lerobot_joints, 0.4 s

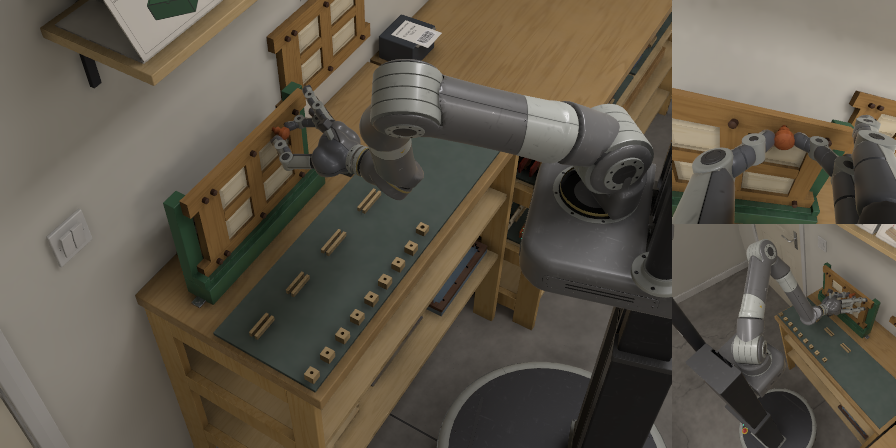R joints -33 58 -35 130 48 -84 131, 687 -98 274, 94 -31 -14, -28 -94 19, 22, tips 0 -23 175, 30 102 174, 0 21 177, -30 96 176. Torso joints 954. Base. Camera 113 1133 1505, 24 -62 -75, -95 -31 -5
{"j1.pos": -32.5, "j2.pos": 57.8, "j3.pos": -34.5, "j4.pos": 129.7, "j5.pos": 47.5, "j6.pos": -84.1, "j7.pos": 130.6, "grip.pos": 14, "thumb_x.pos": 0.0, "thumb_y.pos": -23.4, "thumb_z.pos": 175.1, "index_x.pos": 30.3, "index_y.pos": 101.5, "index_z.pos": 174.2, "middle_x.pos": 0.0, "middle_y.pos": 21.5, "middle_z.pos": 177.2, "ring_x.pos": -30.3, "ring_y.pos": 95.7, "ring_z.pos": 176.2, "t1.pos": 953.5, "forward.pos": 0.0, "left.pos": 0.0, "turn_left.pos": 0.0}

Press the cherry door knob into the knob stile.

{"j1.pos": -32.2, "j2.pos": 57.9, "j3.pos": -34.6, "j4.pos": 129.1, "j5.pos": 47.0, "j6.pos": -83.6, "j7.pos": 130.3, "grip.pos": 4, "thumb_x.pos": 0.0, "thumb_y.pos": -5.2, "thumb_z.pos": 168.4, "index_x.pos": 30.3, "index_y.pos": 107.6, "index_z.pos": 169.8, "middle_x.pos": 0.0, "middle_y.pos": -6.5, "middle_z.pos": 165.2, "ring_x.pos": -30.3, "ring_y.pos": 95.7, "ring_z.pos": 176.3, "t1.pos": 953.5, "forward.pos": 0.0, "left.pos": 0.0, "turn_left.pos": 0.0}
